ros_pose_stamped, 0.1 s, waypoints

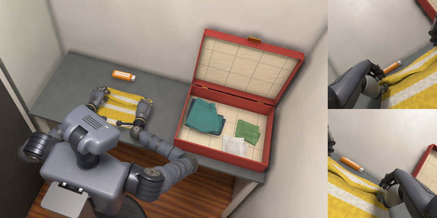R 596 -7 40, 69 15 -71, 71 3 70, 20, tips 15 31 124, 21 65 125, 4 66 125, -13 64 122, -28 66 109. L 588 202 37, 69 -10 -71, -72 -2 -70, 20, tips 15 -31 123, 21 -65 125, 4 -66 125, -12 -63 121, -29 -67 109. Base. Camera -316 -331 1484, 54 12 -83, 31 -95 7
right_pose: {position: {x: 0.5955, y: -0.0073, z: 0.0397}, orientation: {x: 0.624, y: 0.682, z: 0.310, w: 0.221}}
right_gripper: {position: 0.0198}
right_thumb: {thumb_x: 0.0153, thumb_y: 0.0310, thumb_z: 0.1237}
right_index: {index_x: 0.0210, index_y: 0.0652, index_z: 0.1252}
right_middle: {middle_x: 0.0038, middle_y: 0.0664, middle_z: 0.1249}
right_ring: {ring_x: -0.0128, ring_y: 0.0635, ring_z: 0.1216}
right_little: {little_x: -0.0284, little_y: 0.0665, little_z: 0.1095}
left_pose: {position: {x: 0.5882, y: 0.2021, z: 0.0375}, orientation: {x: -0.648, y: 0.661, z: -0.301, w: 0.230}}
left_gripper: {position: 0.0196}
left_thumb: {thumb_x: 0.0153, thumb_y: -0.0312, thumb_z: 0.1234}
left_index: {index_x: 0.0207, index_y: -0.0655, index_z: 0.1253}
left_middle: {middle_x: 0.0037, middle_y: -0.0663, middle_z: 0.1250}
left_ring: {ring_x: -0.0123, ring_y: -0.0626, ring_z: 0.1213}
left_little: {little_x: -0.0286, little_y: -0.0665, little_z: 0.1095}
base: {forward: 0.0000, left: 0.0000, turn_left: 0.000}

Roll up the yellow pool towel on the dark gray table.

right_pose: {position: {x: 0.5938, y: -0.0072, z: 0.0403}, orientation: {x: 0.626, y: 0.683, z: 0.308, w: 0.217}}
right_gripper: {position: 0.0316}
right_thumb: {thumb_x: 0.0143, thumb_y: 0.0218, thumb_z: 0.1246}
right_index: {index_x: 0.0213, index_y: 0.0692, index_z: 0.1252}
right_middle: {middle_x: 0.0040, middle_y: 0.0695, middle_z: 0.1251}
right_ring: {ring_x: -0.0120, ring_y: 0.0692, ring_z: 0.1216}
right_little: {little_x: -0.0273, little_y: 0.0685, little_z: 0.1098}
left_pose: {position: {x: 0.5873, y: 0.2026, z: 0.0383}, orientation: {x: -0.651, y: 0.660, z: -0.300, w: 0.226}}
left_gripper: {position: 0.0306}
left_thumb: {thumb_x: 0.0151, thumb_y: -0.0229, thumb_z: 0.1240}
left_index: {index_x: 0.0208, index_y: -0.0691, index_z: 0.1249}
left_middle: {middle_x: 0.0038, middle_y: -0.0677, middle_z: 0.1251}
left_ring: {ring_x: -0.0123, ring_y: -0.0684, ring_z: 0.1215}
left_little: {little_x: -0.0273, little_y: -0.0699, little_z: 0.1095}
base: {forward: 0.0002, left: 0.0000, turn_left: 0.000}
